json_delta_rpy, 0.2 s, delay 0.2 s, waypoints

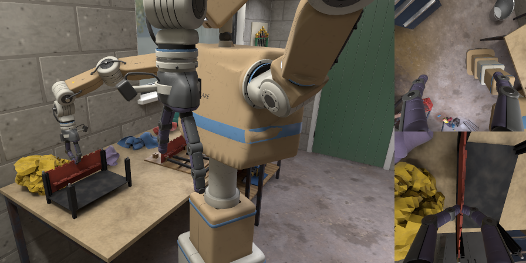R 448 -477 133, -4 7 -100, -49 87 8, 0, tips 0 -6 144, 0 6 145. L 320 361 469, 0 0 -100, 0 -100 0, 126, tips 0 75 146, 0 -74 147. Base. Camera 481 746 672, -42 -84 -34, -89 45 1

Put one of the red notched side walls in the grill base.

{"right": {"position": {"x": -0.4, "y": -0.5, "z": -7.2}, "rotation": {"roll": -0.2, "pitch": 0.3, "yaw": 0.0}, "thumb": {"thumb_x": 0.0, "thumb_y": 32.0, "thumb_z": -23.9}, "index": {"index_x": 0.0, "index_y": -48.0, "index_z": -45.9}}, "left": {"position": {"x": -0.6, "y": -0.3, "z": 0.3}, "rotation": {"roll": 0.0, "pitch": -0.1, "yaw": 0.0}}}
